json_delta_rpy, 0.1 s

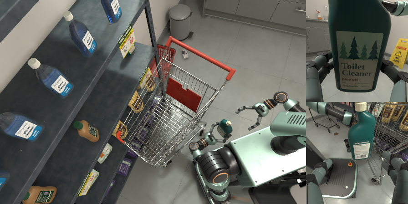R 271 -133 787, -9 84 -53, 100 10 0, 106, tips 0 -62 146, 12 60 147, -12 61 147. L 276 -17 703, 20 -98 1, -98 -20 0, 82, tips 0 51 146, 12 -49 147, -12 -49 147. Camera 41 387 1987, 43 -2 -90, -33 -93 -13

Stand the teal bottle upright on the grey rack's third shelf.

{"right": {"position": {"x": -0.1, "y": -1.9, "z": 1.4}}, "left": {"position": {"x": 5.7, "y": 7.0, "z": 21.9}, "rotation": {"roll": -0.6, "pitch": -0.1, "yaw": 2.2}, "grip": 0.54}}
